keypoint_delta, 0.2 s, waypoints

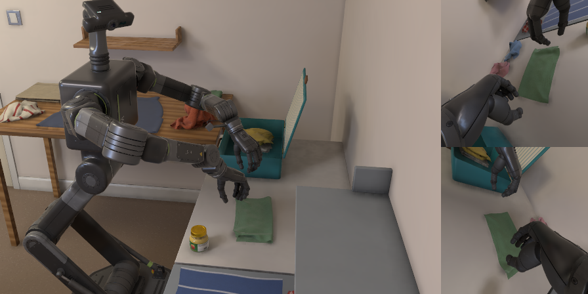R 31 834 1335, 4 100 1, 79 -4 61, 26, tips 15 26 124, 21 68 125, 4 67 125, -13 67 121, -28 70 109. L 90 836 1540, 6 100 -3, -68 7 73, 26, tips 15 -27 124, 21 -67 125, 4 -68 125, -12 -68 122, -28 -69 109. Base. Camera 951, 0 44 90, 100 0 0

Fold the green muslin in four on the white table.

R504497516503499497487501501t500500500i500500500m500500500r500501500l500500500 L518496502502498503487501502t500500500i500500500m500500500r500500500l500500500 B500500500
